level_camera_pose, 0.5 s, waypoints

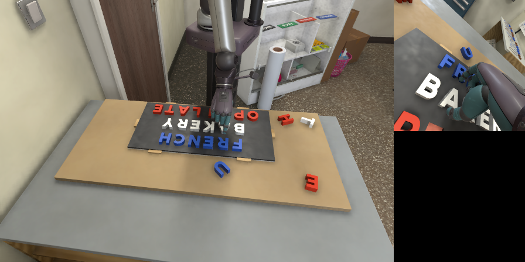R 97 616 643, 0 100 0, -14 0 -99, 44, tips 15 6 124, 15 87 125, 6 43 72, -10 41 62, -22 39 56. Base. Camera 682, -1 71 70, 100 2 0
R524654411500600500486500401044t500500500i500500500m500500500r500500500l500500500 B500500500

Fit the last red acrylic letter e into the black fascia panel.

R560652377500600500474500403044i500501500m500501501r500499503l501500503
